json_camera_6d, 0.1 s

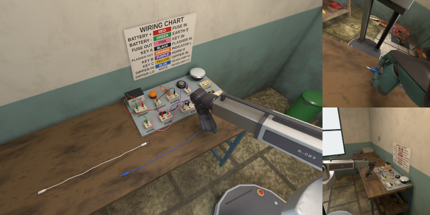R 280 118 931, 20 46 87, 34 79 -50, 0, tips 18 37 103, 19 58 103, 7 32 70, -8 29 64, -17 31 57. Base. Camera 841, -3 -65 -76
{"arm": {"position": [0.280, 0.118, 0.931], "rotation": [0.918, -0.397, 0.003, 0.345, 0.794, -0.501], "gripper": 0.000, "thumb": [0.018, 0.037, 0.103], "index": [0.019, 0.058, 0.103], "middle": [0.007, 0.032, 0.070], "ring": [-0.008, 0.029, 0.064], "little": [-0.017, 0.031, 0.057]}, "base": [0.000, 0.000, 0.000]}

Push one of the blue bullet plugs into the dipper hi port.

{"arm": {"position": [0.289, 0.077, 0.895], "rotation": [0.981, -0.195, 0.007, 0.177, 0.873, -0.454], "gripper": 0.000, "thumb": [0.018, 0.040, 0.101], "index": [0.020, 0.053, 0.100], "middle": [0.007, 0.032, 0.069], "ring": [-0.008, 0.029, 0.064], "little": [-0.016, 0.031, 0.057]}, "base": [0.000, 0.000, 0.000]}
